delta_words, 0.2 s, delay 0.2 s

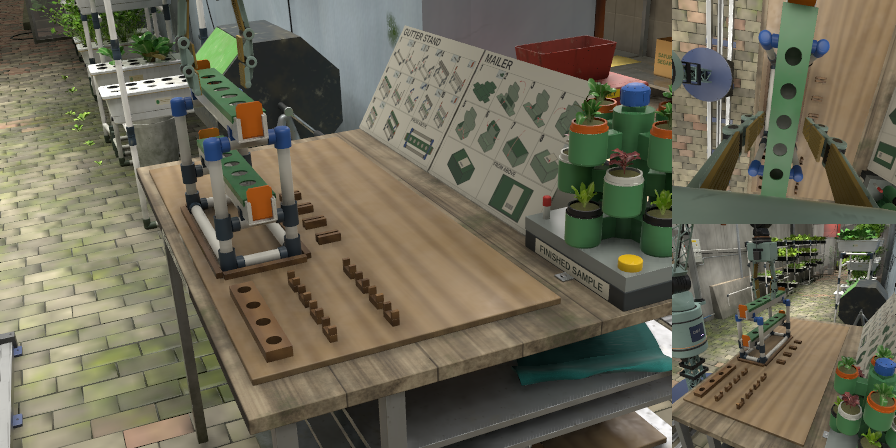R -232 307 1421, 0 100 0, 94 0 35, 78. Base. Camera 628, -3 39 92, 100 7 0

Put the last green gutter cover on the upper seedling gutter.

R right 32 up 73 away 12 tipaway 0 open 40 B500500500
